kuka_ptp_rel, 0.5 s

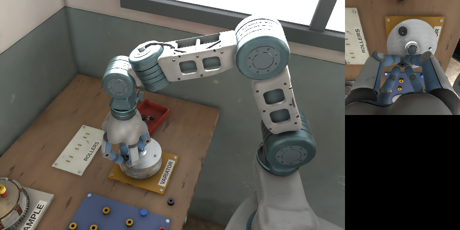R joints 63 -89 19 98 0 62 -122, 485 27 88, 0 0 -100, -85 52 0, 23, tips 0 -21 157, 20 0 157, 0 21 158, -21 0 157. Torso joints 484. Camera 130 449 764, 34 -64 -69, -86 -52 5

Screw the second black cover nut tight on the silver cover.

PTP_REL {A1 1.54, A2 -1.43, A3 0.77, A4 -1.18, A5 -0.03, A6 0.40, A7 -1.35}
GRIP(17.2)
SET_thumb({thumb_x 0.0, thumb_y 3.4, thumb_z 1.0})
SET_index({index_x -4.1, index_y 0.0, index_z 0.3})
SET_middle({middle_x 0.0, middle_y -5.7, middle_z 0.0})
SET_ring({ring_x 4.8, ring_y 0.0, ring_z -0.2})
